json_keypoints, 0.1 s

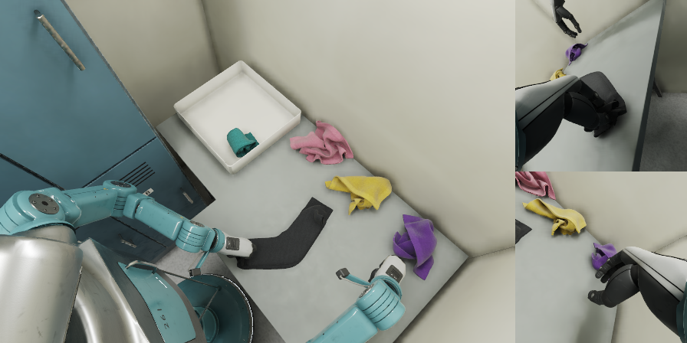R 582 -285 908, 0 0 -100, 100 -1 0, 29, tips 15 25 124, 21 69 125, 4 69 125. L 342 7 817, 4 -3 -100, -76 65 -5, 1, tips 15 -35 125, 22 -51 126, 4 -52 125. Base. Camera 323 -181 1744, 23 37 -90, 76 -64 -7
{"right": {"points": [581.8, -285.4, 1027.9, 557.6, -284.9, 907.9, 606.3, -285.2, 907.9], "thumb": [15.0, 24.9, 124.1], "index": [20.8, 68.7, 125.2], "middle": [4.0, 68.6, 125.0]}, "left": {"points": [337.9, 10.9, 937.1, 334.0, 14.2, 816.7, 350.3, 0.4, 817.7], "thumb": [14.6, -35.1, 125.3], "index": [21.7, -51.0, 125.7], "middle": [3.6, -51.8, 125.2]}, "base": [0.0, 0.0, 0.000]}

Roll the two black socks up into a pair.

{"right": {"points": [582.0, -285.5, 1027.7, 557.5, -285.0, 907.7, 606.8, -285.3, 907.7], "thumb": [15.2, 25.1, 124.3], "index": [20.7, 68.8, 125.2], "middle": [4.4, 69.1, 124.9]}, "left": {"points": [339.1, 9.8, 934.0, 335.4, 13.0, 813.7, 350.6, 0.1, 814.6], "thumb": [18.4, -67.6, 110.4], "index": [19.2, -30.8, 116.0], "middle": [4.3, -42.8, 120.5]}}
